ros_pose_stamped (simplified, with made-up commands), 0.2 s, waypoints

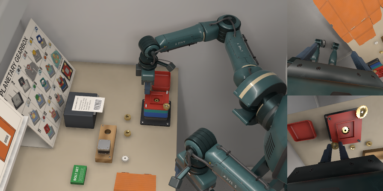R 214 -590 97, 0 -1 -100, 56 83 -1, 23. L 410 -73 246, 0 0 -100, 0 -100 0, 110. Base. Camera 877 372 1268, -39 -58 -72, -84 54 2
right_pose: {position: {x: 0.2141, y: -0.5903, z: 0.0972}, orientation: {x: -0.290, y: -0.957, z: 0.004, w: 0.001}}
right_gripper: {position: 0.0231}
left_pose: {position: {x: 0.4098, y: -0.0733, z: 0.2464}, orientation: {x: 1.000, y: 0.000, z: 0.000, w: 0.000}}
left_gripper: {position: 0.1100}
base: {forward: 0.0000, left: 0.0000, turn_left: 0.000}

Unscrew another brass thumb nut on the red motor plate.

right_pose: {position: {x: 0.2141, y: -0.5904, z: 0.0971}, orientation: {x: -0.290, y: -0.957, z: 0.004, w: 0.001}}
right_gripper: {position: 0.0331}
left_pose: {position: {x: 0.4099, y: -0.0733, z: 0.2465}, orientation: {x: 1.000, y: 0.000, z: 0.000, w: 0.000}}
base: {forward: 0.0000, left: -0.0001, turn_left: 0.000}
